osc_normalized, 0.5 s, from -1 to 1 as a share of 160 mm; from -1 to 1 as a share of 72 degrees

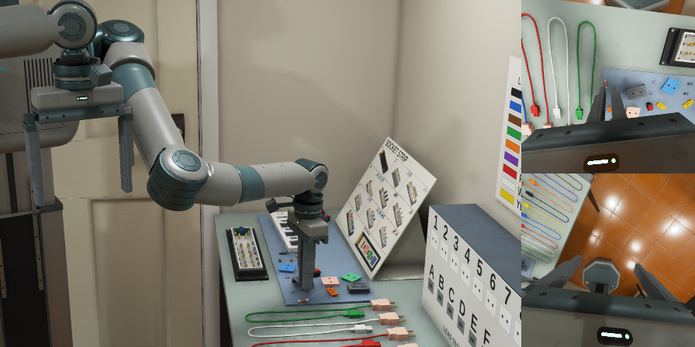R 626 -15 434, 0 0 -100, 0 -100 0, 128. L 411 550 55, -1 0 -100, -99 16 1, 12. Base. Camera 1716 -318 803, -83 47 -30, 49 87 1

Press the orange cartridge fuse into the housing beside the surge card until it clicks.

[0.000, 0.000, 0.000, 0.000, 0.000, 0.000, -1.00, 0.001, -0.017, -0.046, -0.001, 0.002, -0.009, 0.81, 0.000, 0.000, 0.000]
